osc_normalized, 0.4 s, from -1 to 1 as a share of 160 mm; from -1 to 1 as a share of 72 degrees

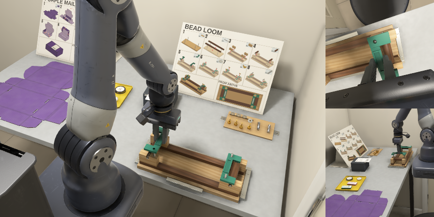R 307 -89 109, -1 0 -100, 0 100 0, 18. Base. Camera -317 -341 789, 72 28 -64, 38 -92 2

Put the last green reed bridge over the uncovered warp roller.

[0.014, 0.000, -0.043, 0.000, 0.000, 0.000, 1.00, 0.000, 0.000, 0.000]
